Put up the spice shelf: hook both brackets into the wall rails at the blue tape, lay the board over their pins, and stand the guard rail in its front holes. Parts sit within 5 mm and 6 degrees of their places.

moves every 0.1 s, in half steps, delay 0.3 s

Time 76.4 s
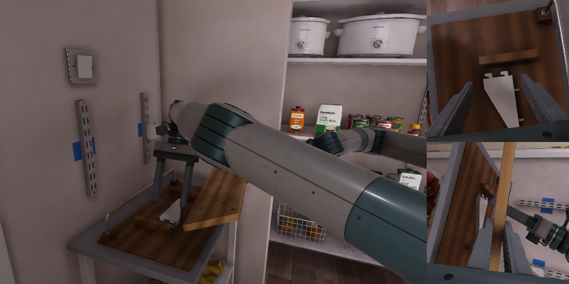C515 R518569413407536493463407507016e649551468 L469590411488594468406500534076e505522352

L503542498
L503528498
L503516498
hold
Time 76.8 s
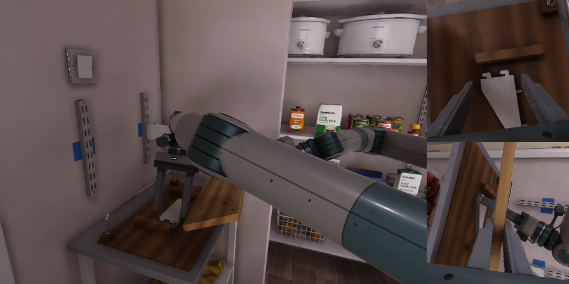C515 R518569413407536493463407507016e649551468 L469599411488594468406500535076e504527352

L503502498500500500460
L502500499500500500460
L502498499500500500460
L502498499500500500490
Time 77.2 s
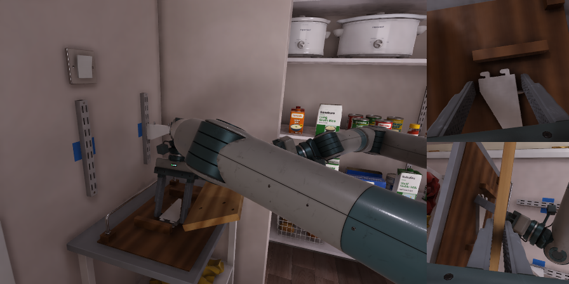C515 R518569413407536493463407507016e649551468 L469603411488594468406500535076e503529352

L501498497500500500490
L502498496500500500490
L502496496
L502476496e509490511
L501454497
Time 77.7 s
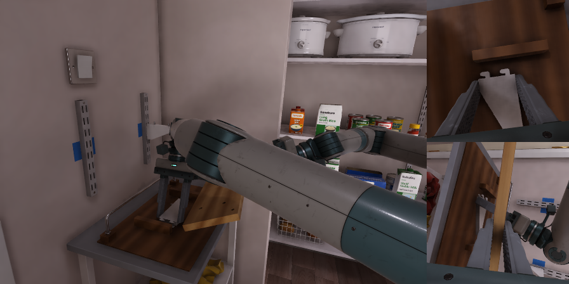C515 R518569413407536493463407507016e649551468 L469603411488594468406500535058e503529352

L494434502510506501500
L484426505521512498500
L465430509538522496500
L449434510550530496500
L437440510560536497500
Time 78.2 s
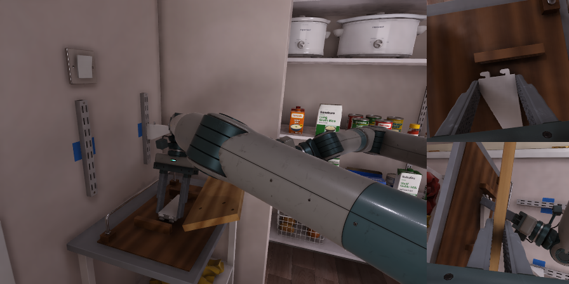C515 R518569413407536493463407507016e649551468 L468597411488594469406500535058e504525351

L436442511564540499500
L433442511566540502500e443508365
L434444510565542505500e450522373
L435444507565540508500
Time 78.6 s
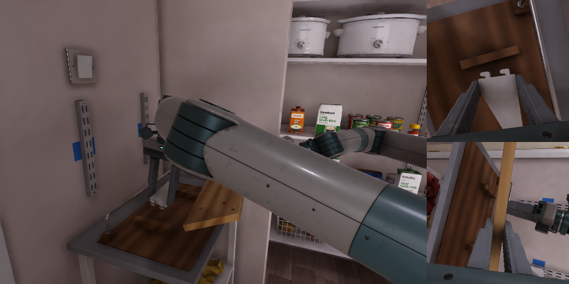C515 R518569413407536493463407507016e649551468 L461587413487599495413491548058e495519334

L438442505564540510500
L440442503565538512500
L443442501565538515500
L446442497565536519500
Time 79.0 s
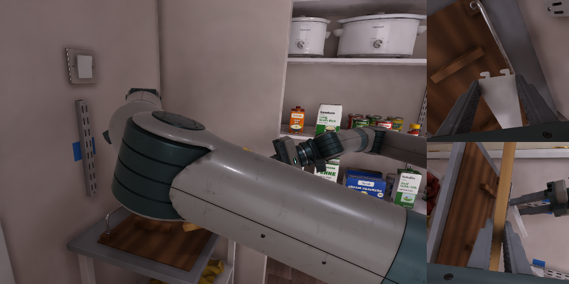C515 R518569413407536493463407507016e649551468 L449578415489593535427468560058e486521311

L450440492565534522500
L455440489565532527500
L460440486565528529500e492582448
L465442483562524533500e496582454
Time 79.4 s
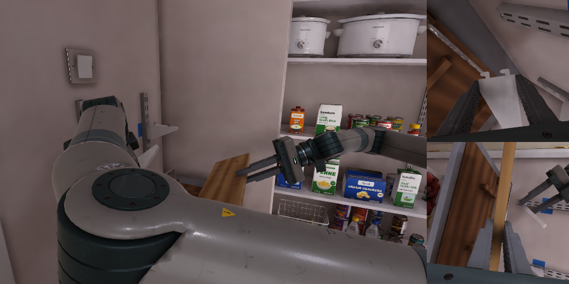C515 R518569413407536493463407507016e649551468 L439568415494573568445440558058e482532294

L471444478562520536500e500586464
L479448475560516540500e504592469
L484452475556512542500
L487460480548506540500
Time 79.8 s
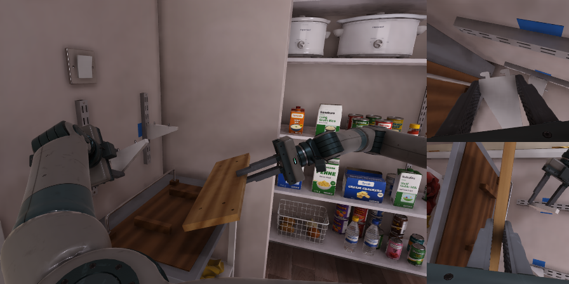C515 R518569413407536493463407507016e649551468 L431559413498542591466415539058e480545283

L488470489537502535500e508580512
L478482500524500522500e505556533
L469490508e503534548
L475494509e500510540
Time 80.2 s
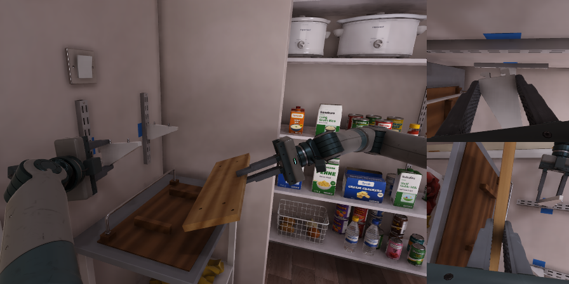C515 R518569413407536493463407507016e649552468 L427551409500511599490401510058e481559277

Le499502527
L501496502
hold
hold
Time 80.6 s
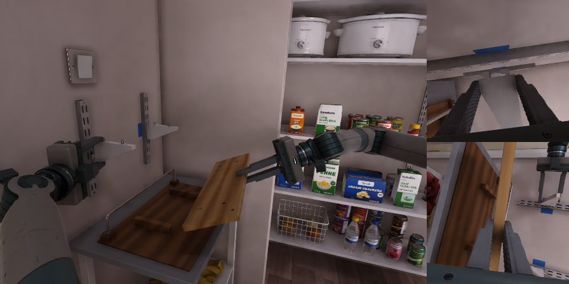C515 R518569413407536493463407507016e649552468 L422549410499500600500400500058e482566282

hold
hold
hold
L506494501
hold
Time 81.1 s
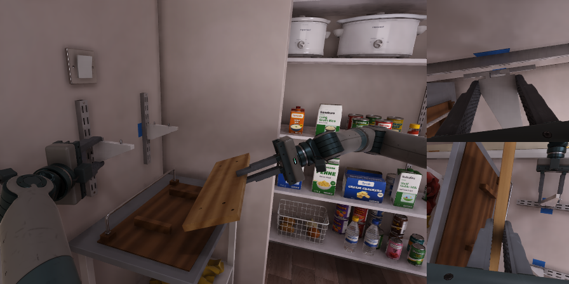C515 R518569413407536493463407507016e649551468 L422549410499500600500400500058e482566283

hold
L504494499
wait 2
L502494499
L499494498501498502500
L494494499
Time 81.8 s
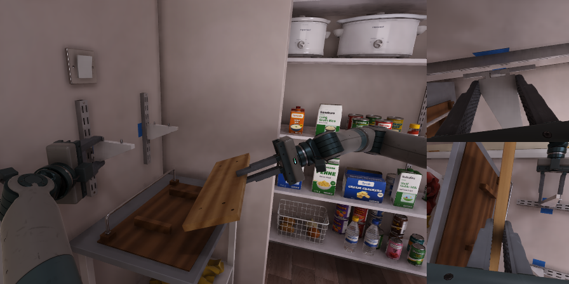C515 R518569413407536493463407507016e649551468 L422549410499500600500400500058e481566283

L494496499
L494496502
L496496501
L494494502
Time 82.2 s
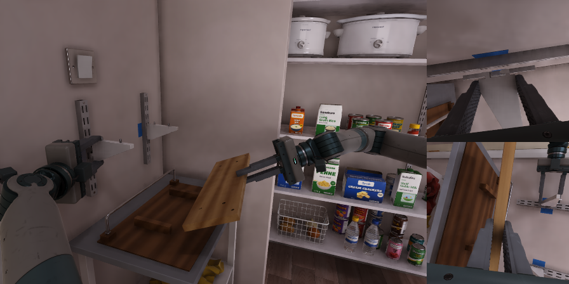C515 R518569413407536493463407507016e649551468 L421549410498500600500400500058e481566283

L494494502
L495494503
L495496503
L495496503
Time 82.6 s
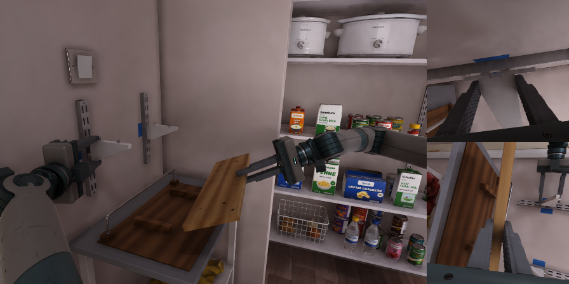C515 R518569413407536493463407507016e649551468 L420549410498500600500400500058e481566285

L494496502
L497498502
L498502501
L500506500
